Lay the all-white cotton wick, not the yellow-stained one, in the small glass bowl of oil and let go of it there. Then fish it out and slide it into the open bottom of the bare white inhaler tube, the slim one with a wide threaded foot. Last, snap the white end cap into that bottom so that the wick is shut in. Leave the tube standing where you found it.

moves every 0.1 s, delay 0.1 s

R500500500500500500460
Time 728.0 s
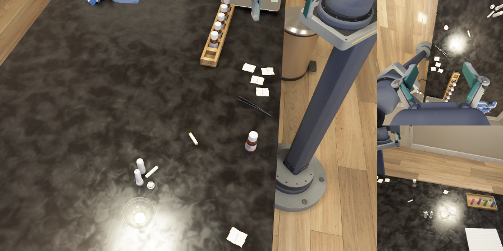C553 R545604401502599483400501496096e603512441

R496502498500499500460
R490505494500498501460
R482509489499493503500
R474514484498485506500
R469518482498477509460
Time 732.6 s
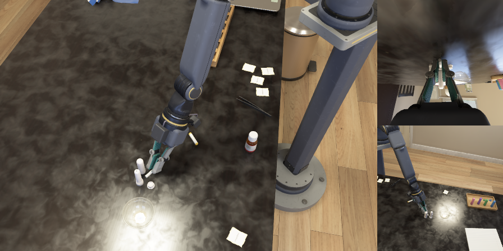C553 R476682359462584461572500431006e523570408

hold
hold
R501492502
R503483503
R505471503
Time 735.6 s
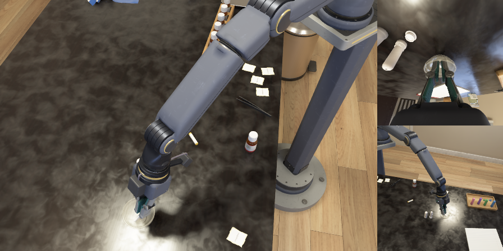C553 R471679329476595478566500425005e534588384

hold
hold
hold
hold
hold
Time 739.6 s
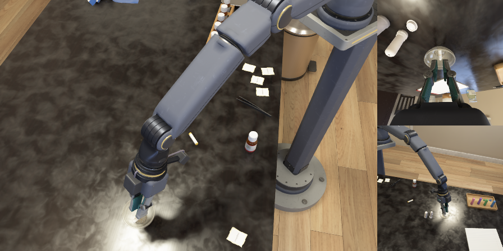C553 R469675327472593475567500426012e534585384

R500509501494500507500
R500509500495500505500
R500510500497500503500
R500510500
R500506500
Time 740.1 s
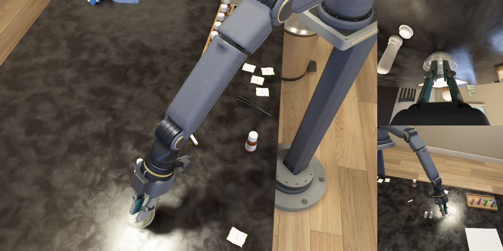C553 R469680327464588468567500426012e534584384

hold
hold
R500500500500500500495
hold
hold
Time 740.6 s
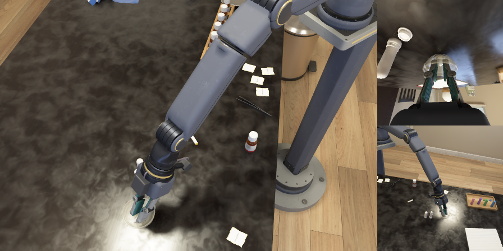C553 R469680327464588468567500426012e534585384

hold
hold
R500500500500500500497
hold
hold
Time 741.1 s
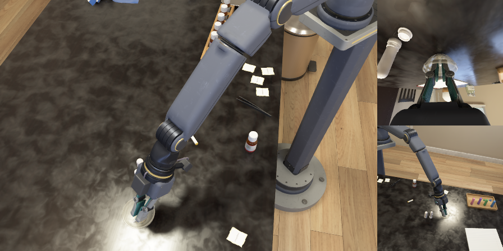C553 R469680327464588468567500426006e534585384

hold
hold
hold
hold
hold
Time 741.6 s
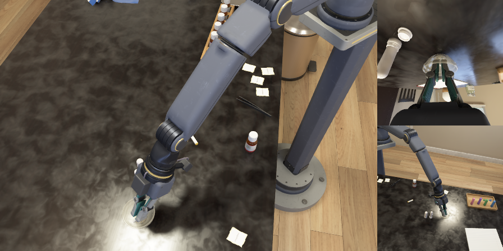C553 R469681327464588468567500426005e534585384

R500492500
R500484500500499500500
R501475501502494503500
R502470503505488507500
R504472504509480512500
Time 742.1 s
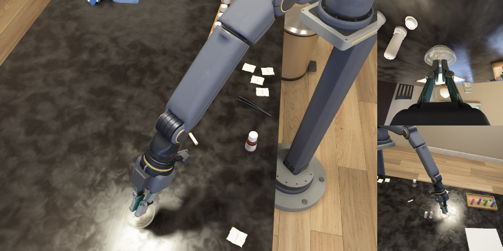C553 R469672328463587467572504430006e534578385

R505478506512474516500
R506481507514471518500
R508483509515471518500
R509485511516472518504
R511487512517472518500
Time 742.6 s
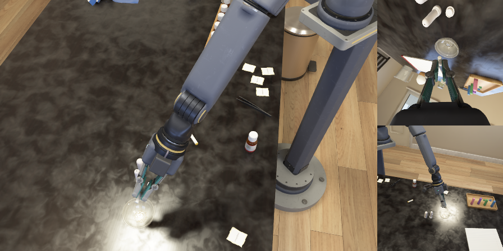C553 R473660332452581467588546485008e542560384

R512490513517472518500
R512493514518473518500
R513497515519474518500
R513499516519474518500
R513501516520475519500
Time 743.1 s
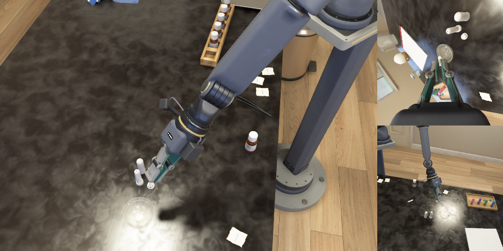C553 R480656341443575466559566546006e559557373

R512503516521476519500
R511506515521476519500
R511508515522476519500
R510510514523477519500
R508513513523478519500
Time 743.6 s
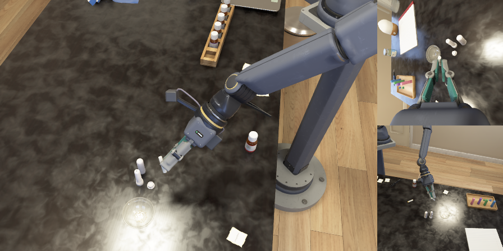C553 R487660349433566466504549587006e583575358

R506516511523479519500e530552490
R504519509523479519500e519542496
R501523508522482517500e509536499
R499525505519485514500e503531501
R497522502511492508500e495520502
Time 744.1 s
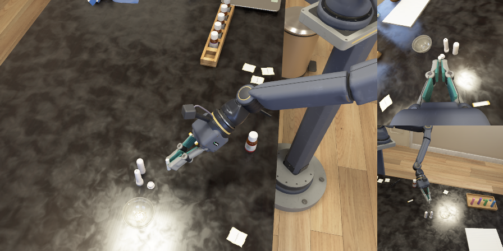C553 R488671353425557466461504592006e592598356

R496517500e490507501
R497510500
R499503500500500499500
hold
hold
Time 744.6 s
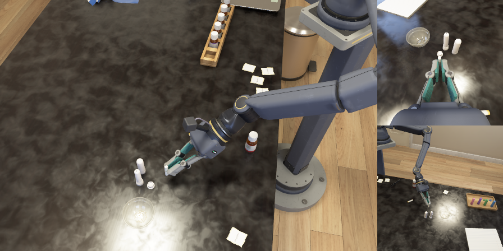C553 R487675354425557466459500591006e589600356

R492499497500499500500
R484500493
R480501490
R480502490499499500500
R485505494
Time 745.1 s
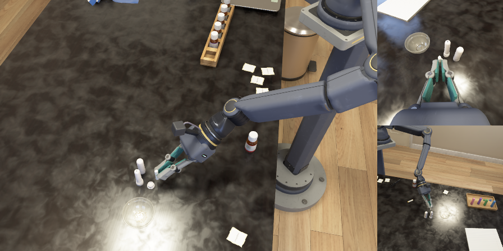C553 R479676350425557465458501591006e581601357

R492507497
R497504498
hold
hold
R500502500
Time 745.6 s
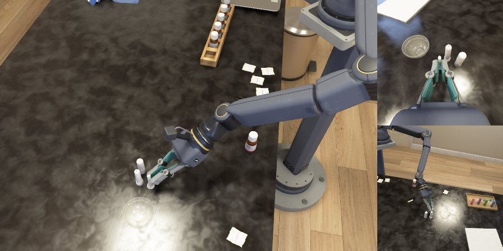C553 R477678349425556465458501591006e579602357

R500504500
R500504501
R500504500
hold
hold
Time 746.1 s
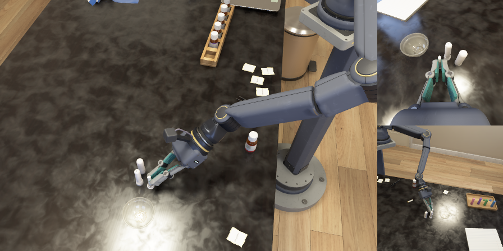C553 R477679349425556465458501591006e579604358

hold
R500500500500500500510
R500500500500500500508
hold
hold
